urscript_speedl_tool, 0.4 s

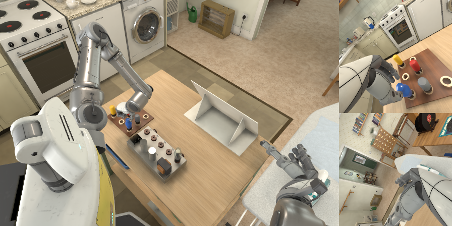R 304 512 317, -16 10 98, 89 44 10, 104, tips 9 -10 133, 25 112 135, 7 113 135, -11 113 131. L -223 990 799, 0 100 0, 84 0 -55, 32, tips 15 -27 134, 25 -75 135, 6 -75 135, -11 -43 71. Camera 1116, 1 76 64, 100 -1 0

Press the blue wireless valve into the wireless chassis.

speedl(in_tool([0.000, 0.001, 0.001, 0.00, 0.00, 0.00]), a=5) # right
rq_move(0) # right
set_thumb([0.000, 0.000, 0.000]) # right
set_index([0.000, 0.000, 0.000]) # right
set_middle([0.000, 0.000, 0.000]) # right
set_ring([0.000, 0.000, 0.000]) # right
speedl(in_tool([-0.001, 0.000, 0.044, 0.00, -0.01, 0.01]), a=5) # left
rq_move(194) # left
set_thumb([0.003, -0.014, -0.002]) # left
set_index([0.000, 0.008, 0.000]) # left
set_middle([0.000, 0.010, 0.000]) # left
set_ring([0.000, 0.000, 0.000]) # left
